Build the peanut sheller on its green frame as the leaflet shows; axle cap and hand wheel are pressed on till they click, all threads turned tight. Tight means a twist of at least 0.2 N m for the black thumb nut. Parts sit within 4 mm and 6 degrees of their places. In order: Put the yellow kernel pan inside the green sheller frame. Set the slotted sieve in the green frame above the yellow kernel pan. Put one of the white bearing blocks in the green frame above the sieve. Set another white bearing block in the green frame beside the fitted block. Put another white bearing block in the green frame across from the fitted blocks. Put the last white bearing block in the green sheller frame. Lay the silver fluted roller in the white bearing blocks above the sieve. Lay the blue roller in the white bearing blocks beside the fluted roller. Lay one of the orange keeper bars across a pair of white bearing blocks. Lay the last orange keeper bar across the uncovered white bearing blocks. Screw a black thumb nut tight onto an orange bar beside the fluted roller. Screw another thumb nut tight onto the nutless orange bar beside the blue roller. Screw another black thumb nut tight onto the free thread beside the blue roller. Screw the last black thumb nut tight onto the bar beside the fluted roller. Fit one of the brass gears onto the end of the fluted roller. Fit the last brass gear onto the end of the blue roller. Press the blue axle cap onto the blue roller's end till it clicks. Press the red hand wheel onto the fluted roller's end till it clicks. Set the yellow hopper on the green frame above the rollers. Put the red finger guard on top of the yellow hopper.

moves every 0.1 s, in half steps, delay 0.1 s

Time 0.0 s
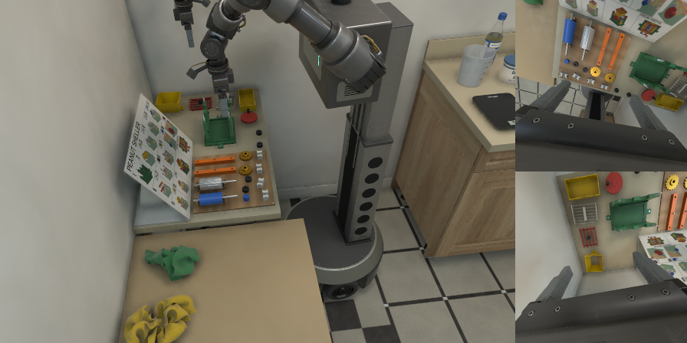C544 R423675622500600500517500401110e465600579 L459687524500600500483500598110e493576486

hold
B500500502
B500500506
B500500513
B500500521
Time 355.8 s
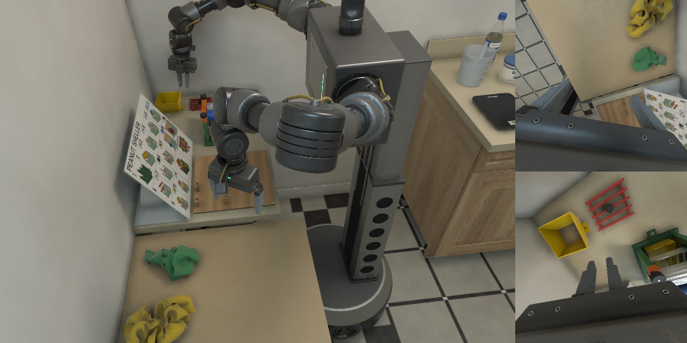C544 R407726620488599498598512485020e470634632 L474687415500600500411500546110e512597371

R459556552506486506500e473556467
R472550535505490504500
R480538521502492503500
R491524508
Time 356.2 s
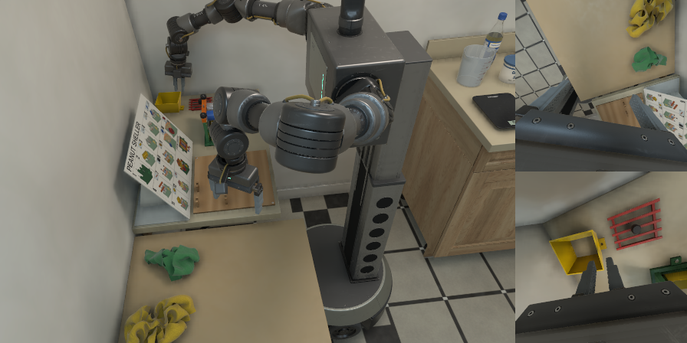C544 R397740633485599500599515497020e465645625 L474687415500600500411500546110e512597371

hold
hold
hold
hold
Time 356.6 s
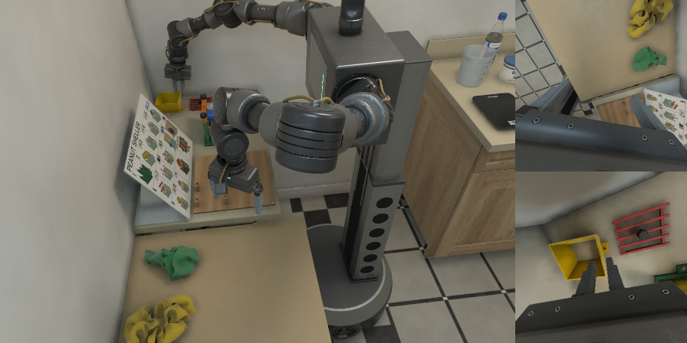C544 R396743634484599500599516499020e464648623 L474687415500600500411500546110e512597371

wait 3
R500500500
hold
hold
R497518499
R495534499
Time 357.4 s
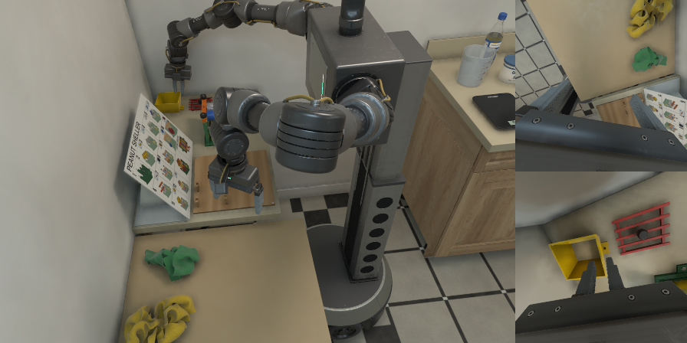C544 R396743634484599500599516499020e464648623 L474687415500600500411500546110e512597371

R495544499
R493542500
R495538499
R496530500
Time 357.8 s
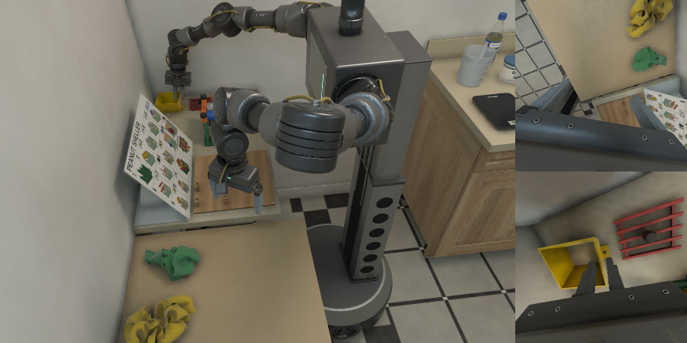C544 R395751634484599500599516499020e462655619 L474687415500600500411500546110e512597371

R497516499
R498506501
hold
R500500500
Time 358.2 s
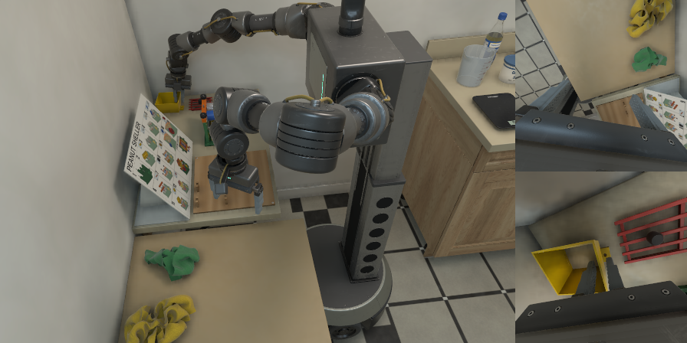C544 R394754634484599500599516499020e461660615 L474687415500600500411500546110e512597371

hold
R500500500500500500480
hold
hold
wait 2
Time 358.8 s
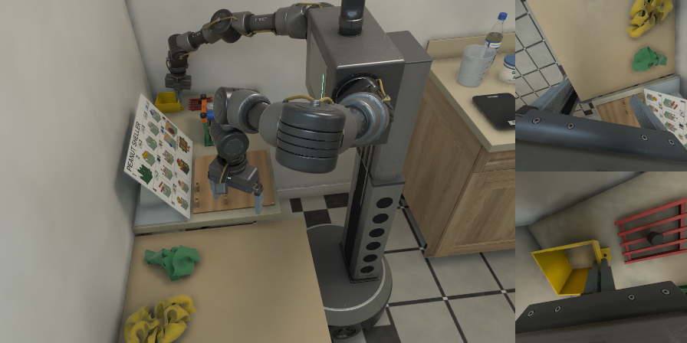C544 R394755634484599500599516499002e461660615 L474687415500600500411500546110e512597371

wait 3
R501474497
R502448492
R505414481500498500500
R509396469
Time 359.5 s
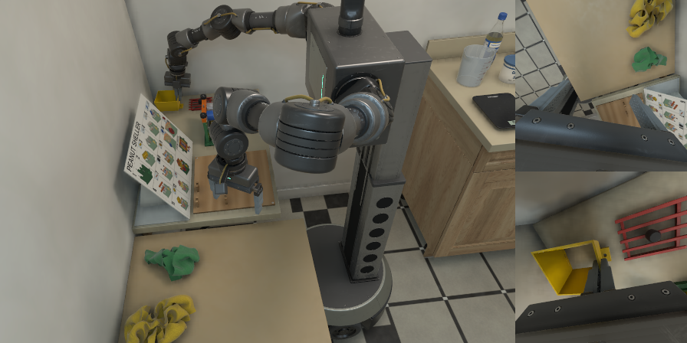C544 R394752634484599500599516499002e461655618 L474687415500600500411500546110e512597371

R511384456500498500500
R516384449500498500500
R527390440500496500500e525420530
R543400431e531426533
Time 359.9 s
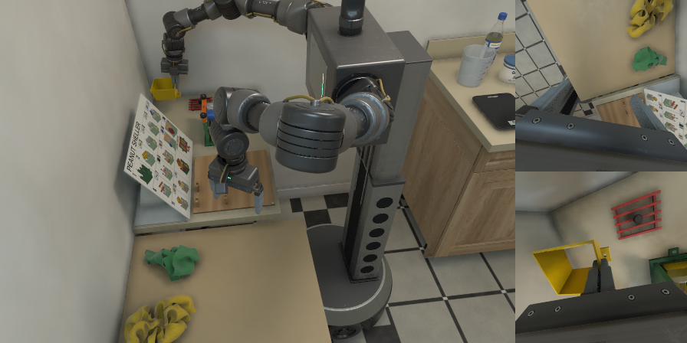C544 R396731627484599500599516500002e466639626 L474687415500600500411500546110e512597371

R566428426499496498500e536448537
R586454421499494498500e542466543
R601480424499494498500e542480543
R608494427499494498500
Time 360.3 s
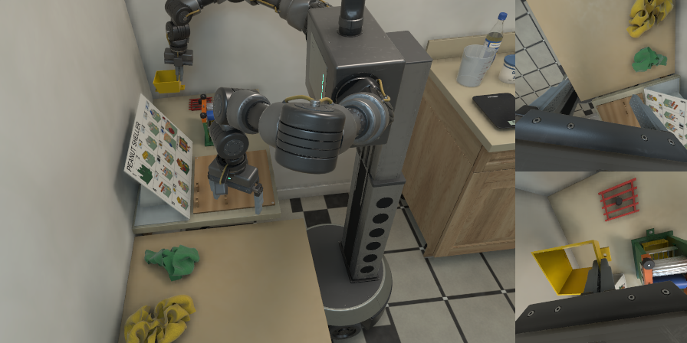C544 R405714613484599500599516503002e473627634 L474687415500600500411500546110e512597371

R614500433
R615500439499496498500
R617502447
R614502453499498498500
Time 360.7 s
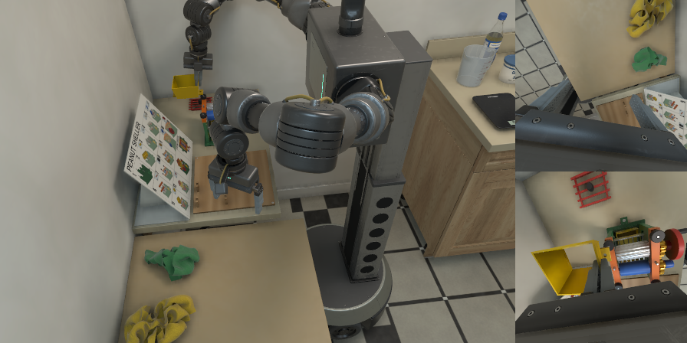C544 R429712598484599499598516507002e480626641 L474687415500600500411500546110e512597371

R600504461499498498500e512494509
R584508469
R563514477499498498500
R542518484
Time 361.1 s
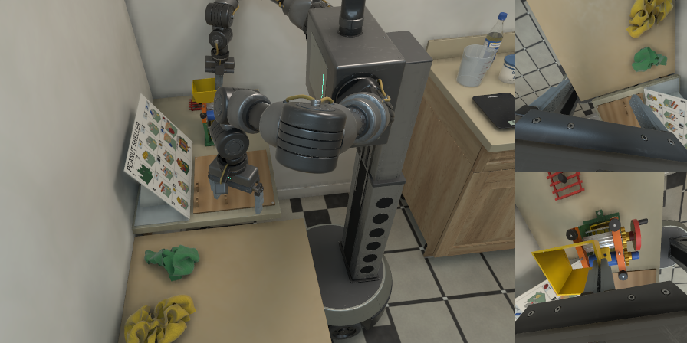C544 R448713590484599499598516508002e482626643 L475687415500600500411500546110e512597371

R521514492
hold
hold
hold
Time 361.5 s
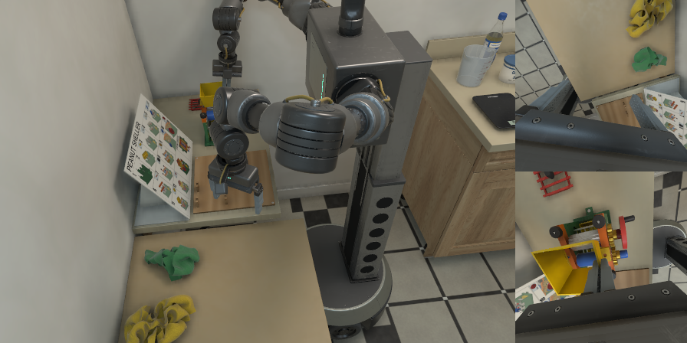C544 R455715588484599499598516509002e482627643 L474687415500600500411500546110e512597371

R502510499
R502520499501498502500
R500526500
R498524501
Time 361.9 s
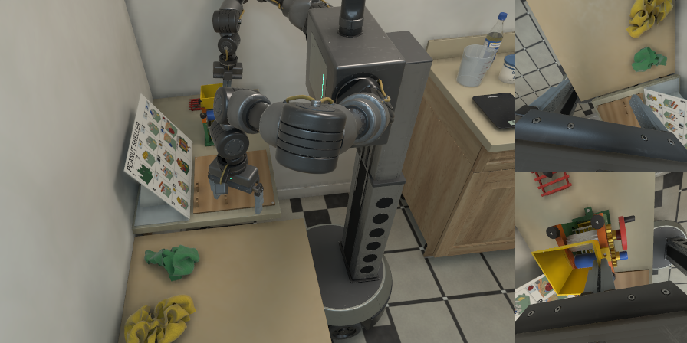C544 R455717587484599499598516509002e481628643 L474687415500600500411500546110e512597371

R501516502
hold
R500502500500500500500
hold
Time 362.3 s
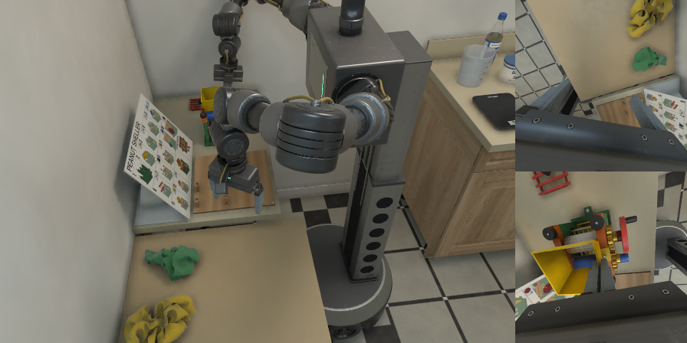C544 R455721588484599499598516509002e481630643 L474687415500600500411500546110e512597371

hold
R500502500500500500514
hold
hold
hold
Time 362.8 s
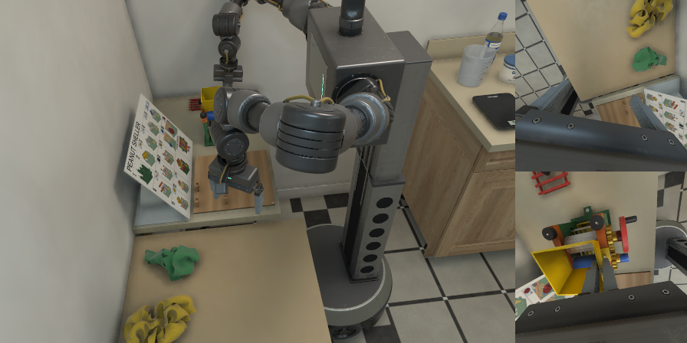C544 R455721588484599498598516509014e481631643 L474687415500600500411500546110e512597371

hold
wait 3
R504474500500500500518
R504448502500502500500
R483428515499510498500e521446508
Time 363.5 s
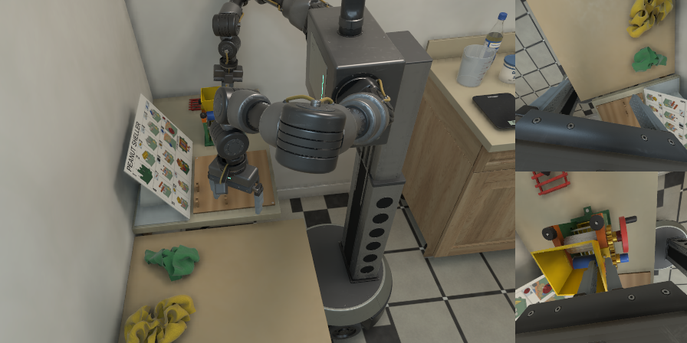C544 R455720588484599499598516509017e481630643 L474687415500600500411500546110e512597371

R454430532498522497500e523444507
R421452547498530497500e512462500
R399480560499534494500e496488493
R390498570499538494500e486498488
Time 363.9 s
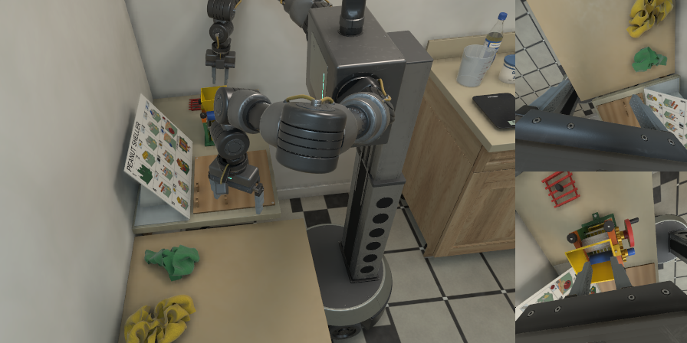C544 R450707592485599499599515499034e485621644 L475687415500600500411500546110e512597371

R391500579499546494500
R401502589498556492500
R417510596497564490500
R436538596496562493500
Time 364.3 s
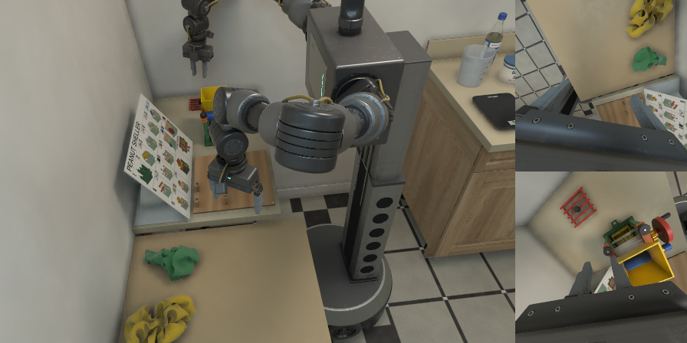C544 R426706608491600501594509466034e481621640 L474687415500600500411500546110e512597371

R453570593499556494500
R475600583500544496500
R489612567500532496500
R503618556501524497500
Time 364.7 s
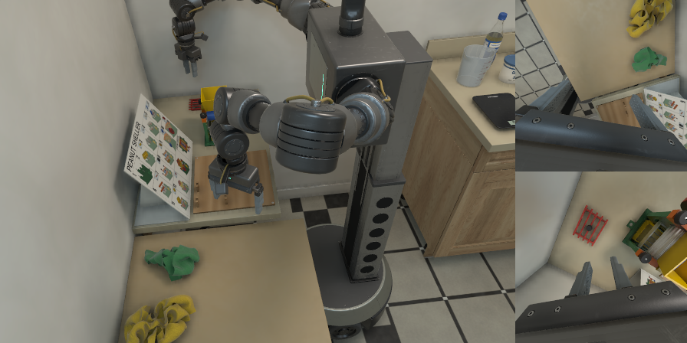C544 R416715625497600501576503435034e475629637 L474687415499600500411499546110e512597371

R508616549499522498500
R509604539499520498500
R507588531499516498500
R504568519502512499500
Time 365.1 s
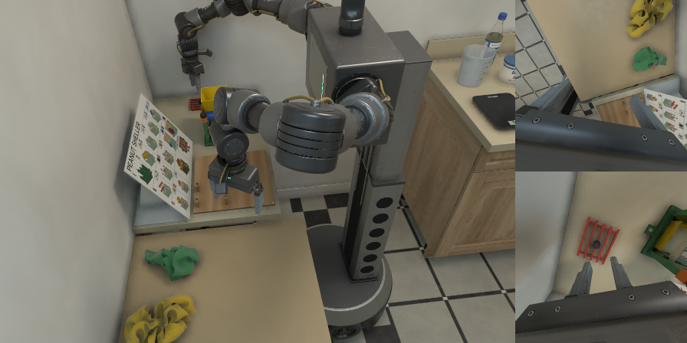C544 R417740637500600500563500422034e473644635 L474687415500600500411500546110e512597371

R504550511500508500500
R502526503
R502510503500502500500
hold
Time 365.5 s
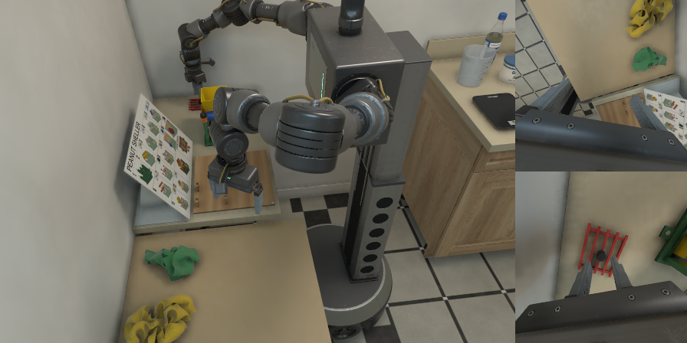C544 R417750640500600500558500418034e471651633 L474687415500600500411500546110e512597371

hold
hold
R499514498
R501530497
R502540499
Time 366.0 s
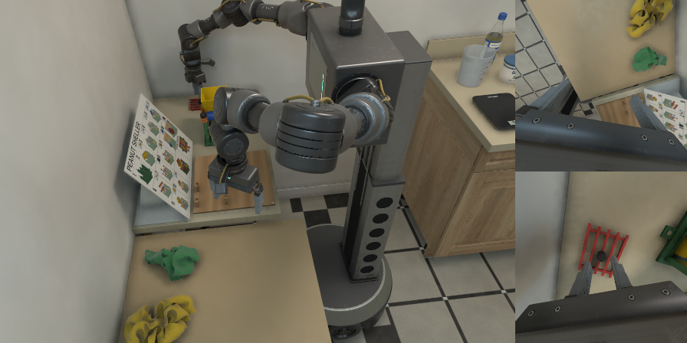C544 R417752640500600500557500418034e471652632 L474687415500600500411500546110e512597371

R500538500
R500534500
R502528499
R500514500
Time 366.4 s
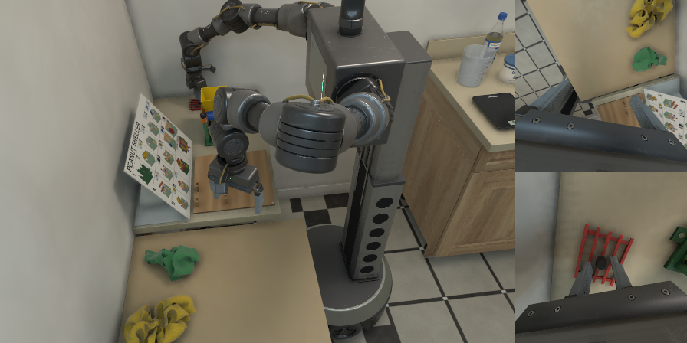C544 R417759639500600500557500418034e470657630 L474687415500600500411500546110e512597371

R500504500
R500500500
hold
hold
R500500500500500500466
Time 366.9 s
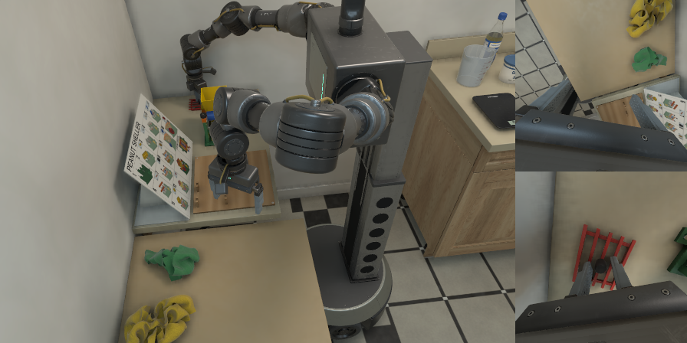C544 R417761639500600500557500418034e469659629 L474687415500600500411500546110e512597371

hold
hold
hold
hold
hold
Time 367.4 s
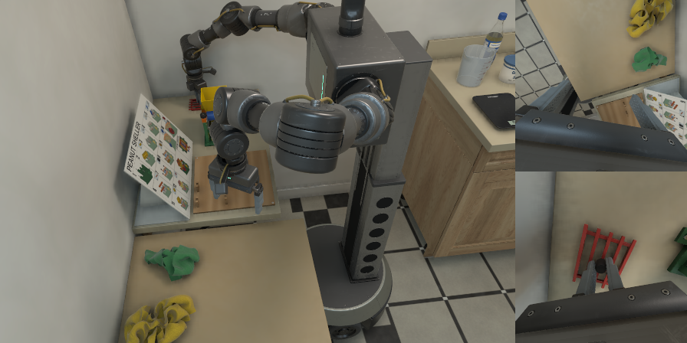C544 R417761639500600500557500418018e469659629 L474687415500600500411500546110e512597371

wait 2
R501472497
R503442493e510448524
R509406483
R517386474
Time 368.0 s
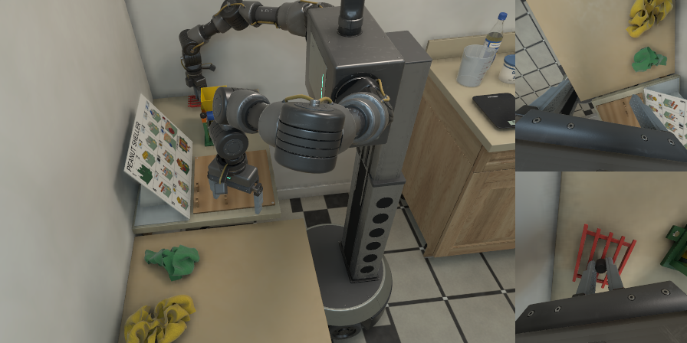C544 R417754639500600500557500418018e470654631 L474687415500600500411500546110e512597371

R517370466
R519368461
R519368458
R520370456e521422511
